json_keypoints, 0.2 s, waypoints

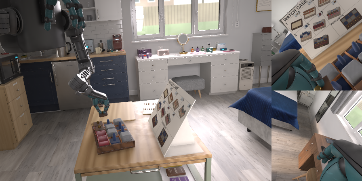R 598 -448 606, 0 0 -100, 100 0 0, 96, tips 15 -12 123, 21 106 124, 4 106 125, -13 107 122. L 323 79 130, 3 12 -99, -82 -56 -9, 8, tips 15 -32 125, 24 -53 125, 7 -56 126, -10 -41 59. Base. Camera 1032 -936 590, -42 87 -28, 91 41 -7
{"right": {"points": [598.0, -447.9, 726.3, 539.8, -447.9, 606.4, 655.8, -447.7, 606.3], "thumb": [15.0, -12.0, 123.1], "index": [21.1, 105.6, 124.2], "middle": [4.0, 106.3, 125.3], "ring": [-12.5, 106.7, 121.6]}, "left": {"points": [320.0, 65.2, 248.7, 311.9, 71.3, 128.3, 334.9, 86.9, 130.8], "thumb": [15.4, -31.8, 124.5], "index": [23.9, -53.2, 125.1], "middle": [6.6, -56.2, 125.8], "ring": [-9.7, -41.2, 59.4]}, "base": [0.0, 0.0, 0.000]}

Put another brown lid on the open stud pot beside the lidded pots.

{"right": {"points": [598.1, -448.0, 726.4, 539.9, -447.9, 606.5, 655.9, -447.7, 606.4], "thumb": [14.9, -12.0, 123.1]}, "left": {"points": [347.3, 9.7, 250.5, 343.7, 19.9, 130.5, 360.0, 31.4, 132.7], "thumb": [15.5, -38.1, 122.7], "index": [23.4, -51.5, 124.5], "middle": [5.8, -51.1, 123.6], "ring": [-9.7, -41.3, 59.4]}, "base": [-0.2, -0.1, 0.000]}
